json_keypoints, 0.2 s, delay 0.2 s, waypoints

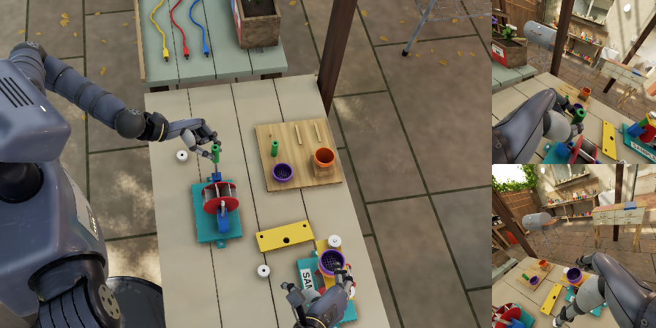R 500 -262 303, 7 76 -64, 100 -9 0, 96, tips 15 -12 123, 21 106 124, 4 106 125, -13 107 122, -28 104 102. L 451 160 208, 40 -70 -59, -87 -50 0, 4, tips 18 -34 124, 18 -61 125, 6 -45 63, -10 -43 56, -22 -42 51. Base. Camera 189 -553 1403, 23 46 -86, 91 -41 2
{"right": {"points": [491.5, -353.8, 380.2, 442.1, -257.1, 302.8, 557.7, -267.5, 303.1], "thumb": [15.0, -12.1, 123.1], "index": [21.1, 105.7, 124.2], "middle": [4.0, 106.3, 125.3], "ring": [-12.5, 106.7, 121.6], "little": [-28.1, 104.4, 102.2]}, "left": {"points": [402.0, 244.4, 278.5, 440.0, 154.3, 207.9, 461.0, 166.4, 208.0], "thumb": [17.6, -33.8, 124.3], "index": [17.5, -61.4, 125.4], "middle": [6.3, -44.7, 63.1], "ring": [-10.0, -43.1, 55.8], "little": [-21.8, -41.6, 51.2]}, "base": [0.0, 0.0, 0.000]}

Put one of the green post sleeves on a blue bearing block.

{"right": {"points": [491.3, -353.5, 380.5, 442.3, -256.7, 303.1, 557.8, -267.6, 303.3]}, "left": {"points": [401.8, 244.4, 274.4, 442.0, 155.3, 204.0, 459.3, 165.3, 204.0], "thumb": [20.0, -54.2, 117.0], "index": [19.3, -41.5, 117.5], "middle": [6.3, -44.8, 63.0], "ring": [-10.3, -42.6, 56.0], "little": [-21.1, -40.7, 52.1]}, "base": [0.2, 0.0, 0.000]}
